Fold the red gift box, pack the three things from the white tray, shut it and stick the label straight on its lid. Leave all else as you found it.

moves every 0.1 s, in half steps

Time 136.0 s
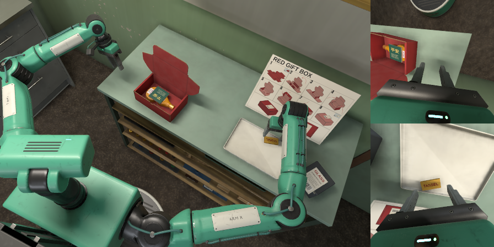C563 R617752362500600500402500519077e589699273 L438737442527594479425534557040e344708408

hold
hold
R500524494
R505550490
R505560492
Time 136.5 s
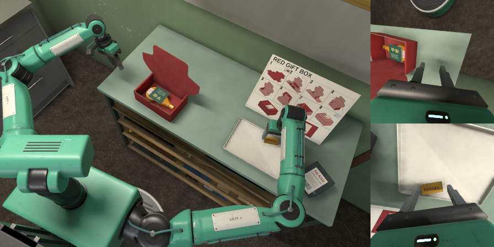C563 R617757361500600500402500519077e589701272 L438737442527594479425534557040e344708408

R502548496502498500500
R498526498
hold
hold
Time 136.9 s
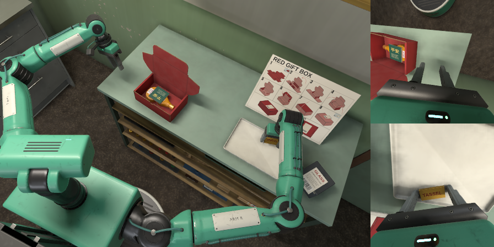C563 R618764361500600500402500519077e590704271 L438737442527594479425534557040e344708408

R498498500500500500497
R498498500500500500496
hold
R498496498500500500497
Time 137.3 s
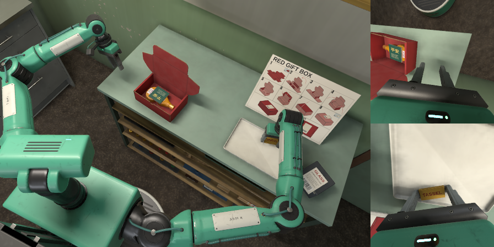C563 R618764361500600500402500519070e590704272 L438737442527594479425534557040e344708408

hold
R498498498500500500497
hold
R500498498500500500497
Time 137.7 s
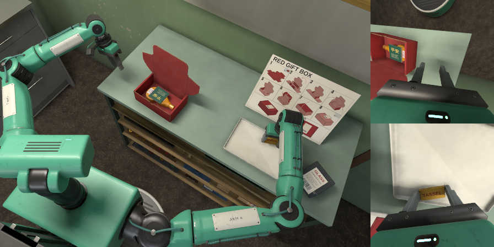C563 R618764361500600500402500519065e590704272 L438737442527594479425534557040e344708408

hold
R498498500500500500497
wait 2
R498498498500500500496
R498498498500500500509
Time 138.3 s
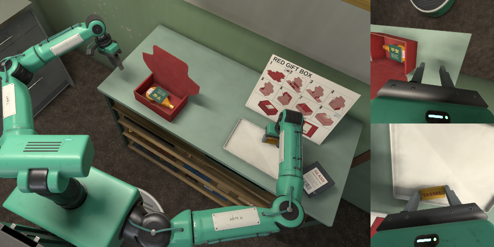C563 R618764361500600500402500519064e590704272 L438737442527594479425534557040e344708408

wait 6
R498498500
R498500500
hold
hold
R498474500e498486506
R498446500e497478508
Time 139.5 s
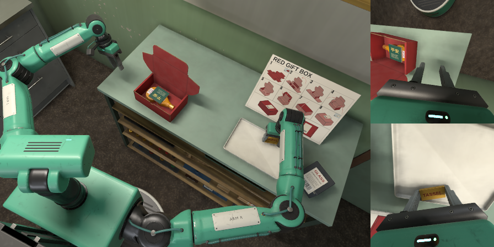C563 R618761361500600500402500519064e589703272 L438738442527594479425534557040e344708408

R494416502e496470506
R482408503500502500500
R449424510500506500500
R418452518500508500500
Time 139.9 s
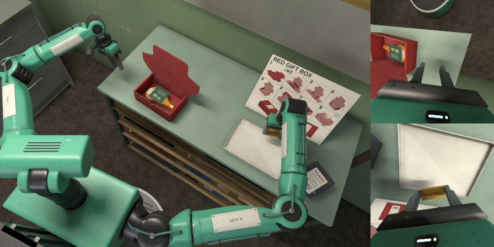C563 R610745362500600501402500522064e589697272 L438737442527594479425534557040e344708408

R402476522500508500500
R396490524500508500500e496488520
R394496524500510500500e494484524
R396494524500510500500
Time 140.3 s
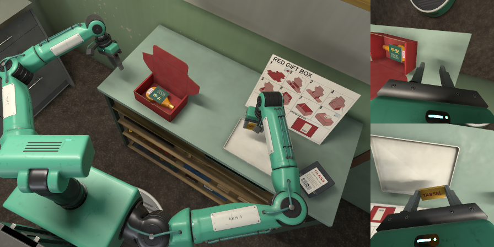C563 R591743367501600501404501527064e588694274 L438737442527594479425534557040e344708408

R396494524500508502500
R396494524500508502500
R396496524500510500500
R396494524500510500500e486482549
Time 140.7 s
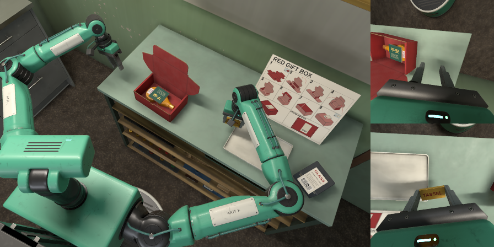C563 R566742374501600500406501535064e586693282 L438737442527594479425534557040e344708408

R396494524500508502500
R398494524500508502500
R398496526500510500500
R399496530500510500500e470482570
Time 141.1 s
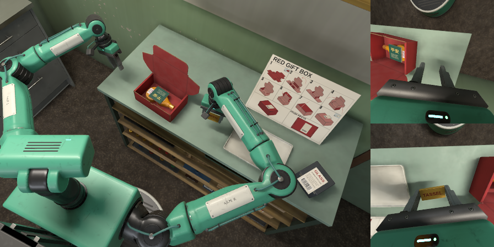C563 R543741380500600500409501541064e582689293 L438737442527594479425534557040e344708408

R399498536500508500500e466482574
R403498541502508500500e462486575
R406500547502510500500e456490579
R410498553500510500500e447490584
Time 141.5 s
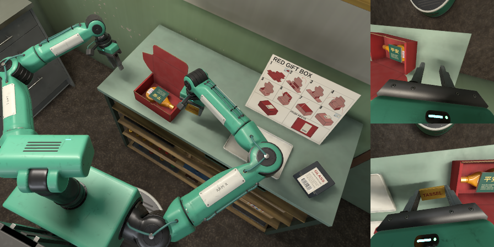C563 R522742390501600500412501548064e574685310 L438738442527594479425534557040e344708408

R413500559500510500500e443494584
R415502564502510500500e437498583
R417502564502510500500e434500577
R419502564502510500500e430502575
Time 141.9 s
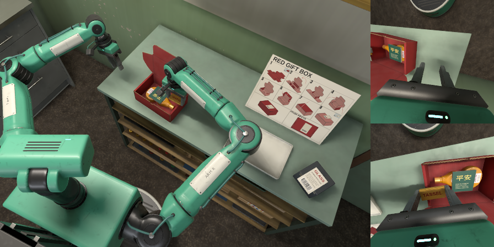C563 R504742404501600500416501554064e561684327 L438738442527594479425534557040e344708408

R419502566502510500500e424504572
R421502564502510500500e423506566
R434502553502508500500e429508557
R451500540502506500500e447510540
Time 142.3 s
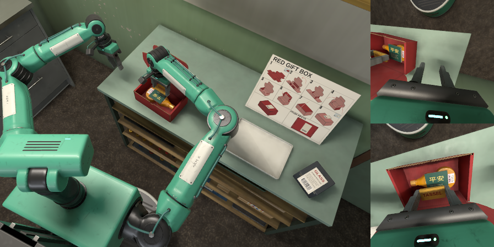C563 R488743417501600500420501560064e544684341 L438737442527594479425534557040e344708408

R474500520e470508522
Re489504507
hold
hold
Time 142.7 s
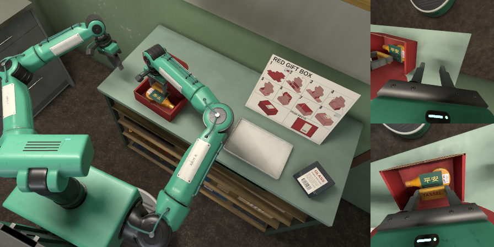C563 R486743419501600501420500560064e541685344 L438737442527594479425534557040e344708408

hold
hold
R502498496
R504498496
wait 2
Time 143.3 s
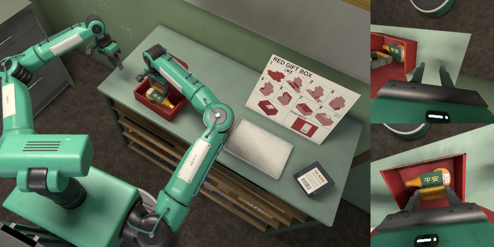C563 R486743419501600500420500560064e541685343 L438737442527594479425534557040e344708408

hold
R500528498
R500558498
R500560498
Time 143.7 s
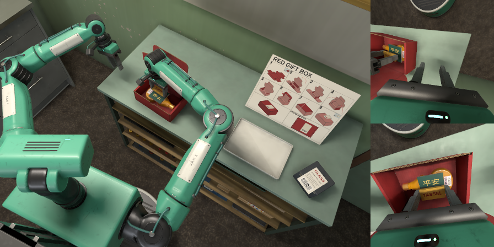C563 R486751419501600500420500560064e541688344 L438738442527594479425534557040e344708408

R502540496500500502513
R500520496
hold
hold
hold
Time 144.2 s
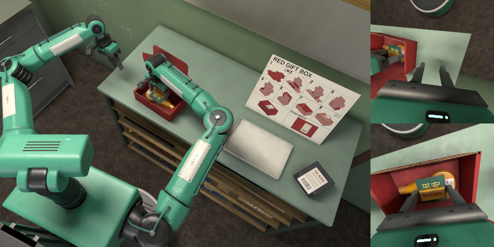C563 R486755419500600500420500560077e542692345 L438737442527594479425534557040e344708408

hold
R502466498e494482500 L506492498500508494500
R502436494502498500497e496466494 L510486501503518486500
R510420479508488505500e524466474 L512478501506526480500
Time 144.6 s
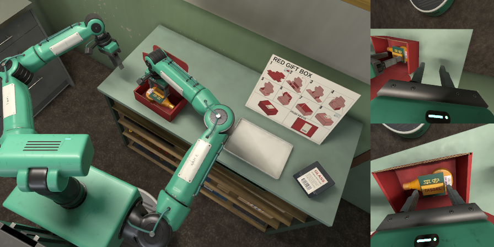C563 R486749418500600501420500560074e542687344 L439736442530593478431537562040e344708408

R519424461515476513497e558476452 L516476503508532477500
R530446444523464520500 L520474502508534475500
R539468433528454524497 L520474502508534473500
R543480431530452522500 L520474504508534473500
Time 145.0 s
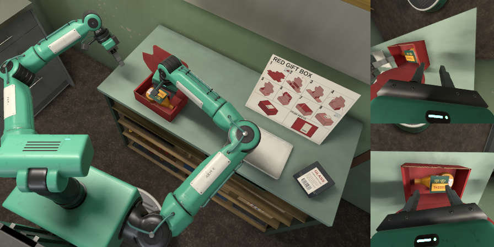C563 R493736406482597517408478531068e560686329 L443730443543586473460545580040e345711409

R547478435534452521497 L518474503508536473500
R550478448539454519500 L518474503508536473500
R558480454543456515497e573550389 L518474505508536473500
R561482463545458512500 L522474504508534473500
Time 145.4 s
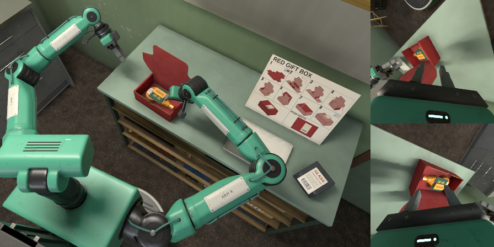C563 R503732396465587534407464495062e579696305 L446726445551579466489545589040e348713410

R563480467547458512497 L522474506508532473500
R565480467547458512500 L523472508510532471500
R565478469547460512497 L525470510512532469500e535500509
R566478481549462510500 L529470512515530467500
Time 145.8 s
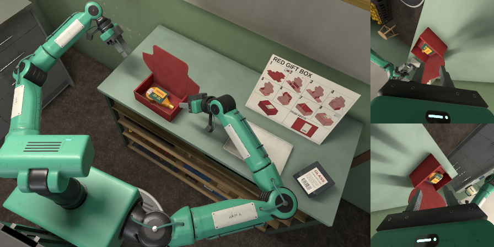C563 R519727389443566549420467450056e588709282 L452719447559569458524535590040e355715411

R568478499549464510500 L531468514515528467500
R570480532546470506500 L533470517515526467500
R567482561542476503500e494536528 L533470517515524467500
R564482577540482503500e488534553 L531472518515524467500
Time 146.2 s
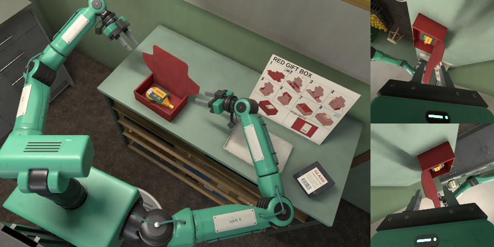C563 R535723397429546554434485426056e589719277 L459713451566558452548516586040e364716413

R558482579536486503500e485530559 L527474516514522469500
R549486566528490500500e483528561 L523476510512518475500
R534488551522494500500e484524551 L518484505507512483500
R516492527512496501500 L508488501505506490500
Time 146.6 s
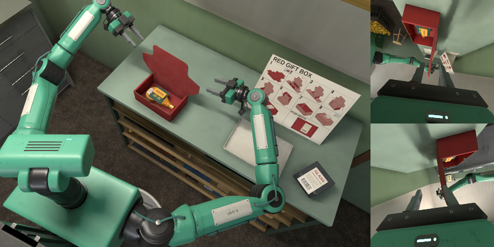C563 R545721411425534557439499420056e586725288 L465709454569550448560501580040e373715414

R503496508
hold
hold
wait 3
R496496498
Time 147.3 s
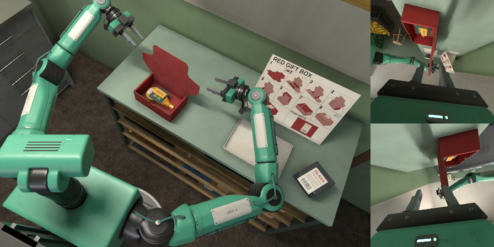C563 R545721411425534556440499420056e585725290 L464709454569550448560500580040e373715414

hold
hold
R498498500
hold
L511506489
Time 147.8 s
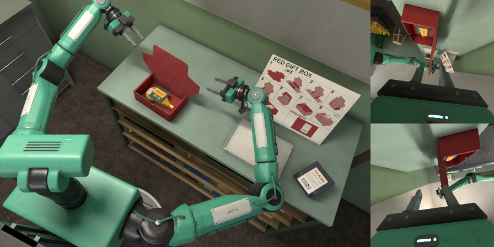C563 R545721411425534556440499420056e585725290 L465709454569550448560500580040e373715414

R498498498 L532522472
L553538458
L564546449
L562546449e516532497
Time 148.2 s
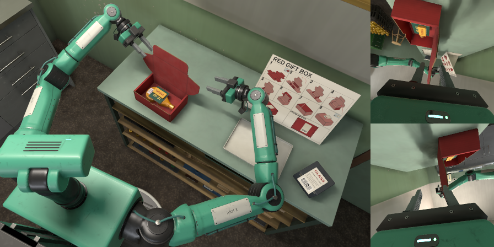C563 R545721411425534556440499420056e585725290 L477717445569550448560500580040e375721413

L556540454
R490500503502500498500 L541530465500500500487
R479506512 L517512483
R468510520500500500500 L500502496500500500477
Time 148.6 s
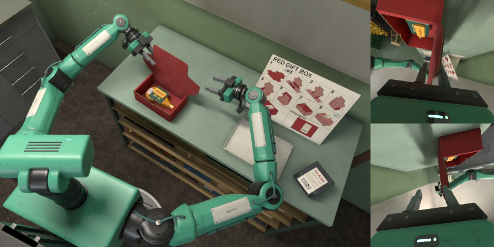C563 R542722413425534557440500420056e585726291 L484723439569550448560500580016e377726413

R466512523
R468512522 L496498498500500498487
R468512522e490502527 L498496498
R469506506 L498496498500500500500
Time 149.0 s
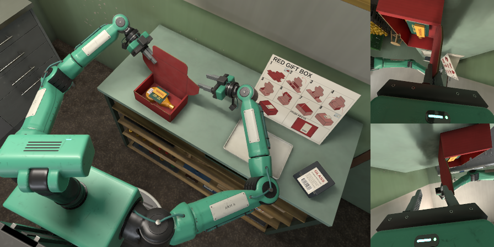C563 R536725418425534557440500420056e583727296 L484723439569550448560500580002e377726413

R467502481
R461498465
R450496466
R441496483
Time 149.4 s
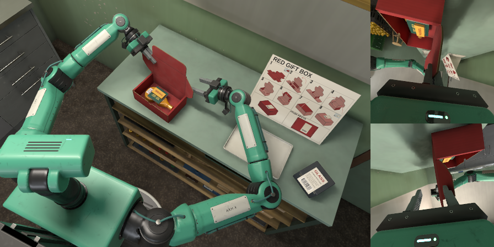C563 R527725412425534557439500420056e584727292 L483722439568550447562500579002e377725413

R437498505e494494522
R438498519
R446498528 L502498496
R458498527500496500490
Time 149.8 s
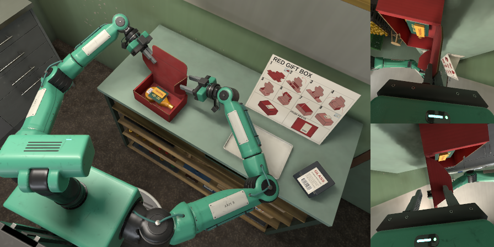C563 R515725416424534556440500420056e583726297 L483723440569550448560500580002e377726413

R474496520500488500500
R489496511500486500500
hold
hold
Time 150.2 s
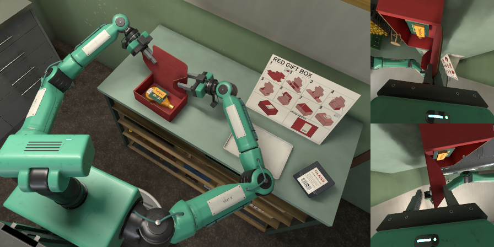C563 R513725418420534550447500416047e580728303 L484723440569550448560500580002e377726413

hold
R498498500502500500477
hold
hold
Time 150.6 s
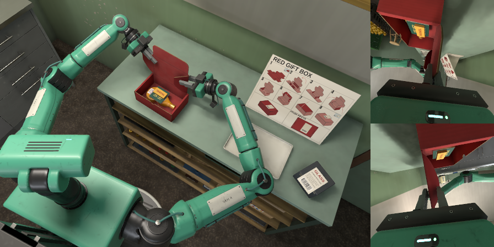C563 R513725419420534550447500415024e580728303 L484723439570550449559500581002e376726413

hold
R502498498500500500477
hold
hold
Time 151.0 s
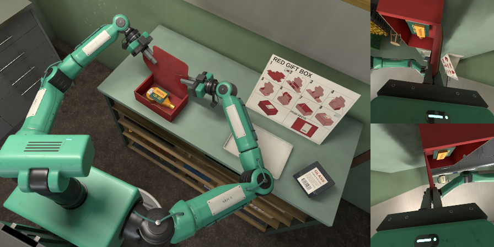C563 R513725419420534550447500415006e580728303 L484723439569550448560500580002e377726413

hold
hold
hold
L496498500500500500518
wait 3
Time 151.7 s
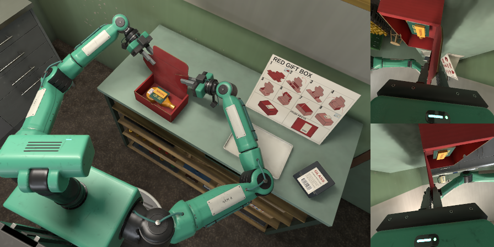C563 R513725419420534550447500415006e580728303 L483723439569550448560500580020e377726413

R498498498 L486500503500500500512
L461506515
L438510523500500500516
L424512522e454506496
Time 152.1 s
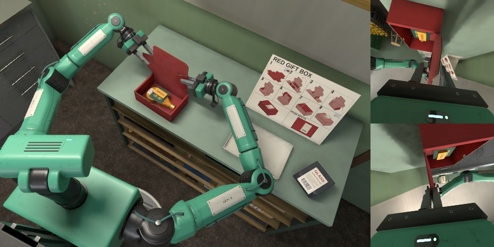C563 R513725419420534550447500415006e580728303 L476724442569550448560500580048e372727413

L428510500500500500513e444510494
L442506469e439518489
L464500443e443518488
L487498431e461514491
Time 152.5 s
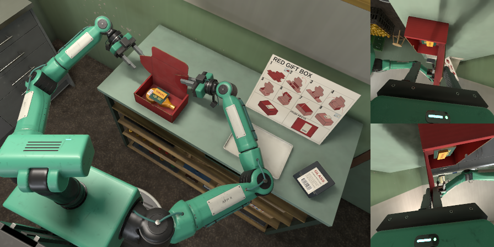C563 R513725418420533549448500415006e580728303 L464726438570550449559500581062e358730410

L513496435500502500500e486512495
L532498444e512510501
L533498462500502500503e520504504
L520498481
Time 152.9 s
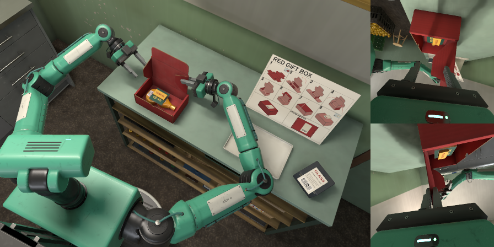C563 R514725418420533549448500415006e580728303 L468726427569551449559500581064e356732410

hold
hold
hold
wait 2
R489500491511502491500 L502506496511502491484
